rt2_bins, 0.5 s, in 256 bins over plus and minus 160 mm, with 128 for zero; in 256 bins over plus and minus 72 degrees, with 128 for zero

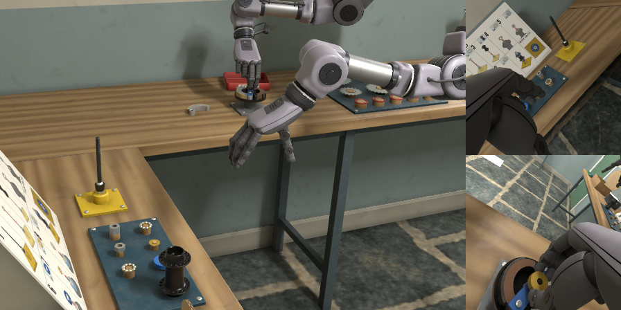R 497 -299 865, 1 0 -100, -8 100 0, 21, tips 16 29 124, 22 66 125, 5 63 125, -12 43 56, -28 40 51. L 593 424 960, 0 0 -100, -100 0 0, 96, tips 15 12 123, 26 -105 124, 5 -106 125, -16 -106 122, -40 -102 103. Base. Camera 837 1590 1524, -14 -89 -43, -99 13 5

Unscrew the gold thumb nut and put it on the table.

0 128 128 129 128 128 209 239 128 128 128 128 128 128 128 128 128 128 128 128 128 128 128 128 128 128 128 128 128 0 128 128 128 128 128 128 128 128 128 128 128 128 128 128 128 128 128 128
